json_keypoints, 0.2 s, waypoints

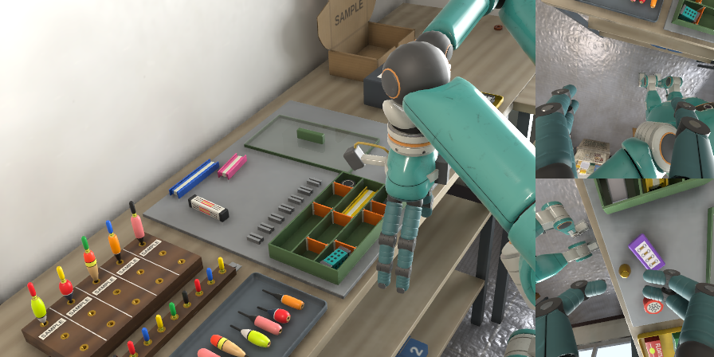R 374 -173 851, 1 1 -100, 93 -37 0, 44, tips 0 -31 129, 12 30 130, -12 30 130. L 267 337 1058, 0 0 -100, 0 -100 0, 126, tips 0 75 145, 12 -74 147, -12 -74 147. Base. Camera 95 994 1626, 41 -72 -56, -90 -43 -9
{"right": {"points": [373.6, -174.5, 971.4, 344.4, -161.3, 851.4, 404.1, -185.2, 851.5], "thumb": [0.0, -31.2, 129.4], "index": [11.5, 30.2, 130.5], "middle": [-11.5, 30.1, 130.5]}, "left": {"points": [266.9, 337.7, 1177.9, 267.0, 264.4, 1058.0, 267.0, 410.5, 1057.8], "thumb": [0.0, 75.1, 145.4], "index": [11.5, -74.0, 146.6], "middle": [-11.5, -74.0, 146.6]}, "base": [0.0, 0.0, 0.000]}

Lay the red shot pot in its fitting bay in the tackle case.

{"right": {"points": [382.2, -224.8, 967.4, 353.8, -211.8, 847.2, 412.9, -237.2, 847.7], "thumb": [0.0, -30.9, 129.5], "index": [11.5, 29.6, 130.4], "middle": [-11.5, 30.5, 130.2]}, "left": {"points": [267.1, 337.3, 1178.2, 267.1, 264.2, 1058.2, 267.1, 410.3, 1058.2]}, "base": [0.2, -0.1, 0.000]}
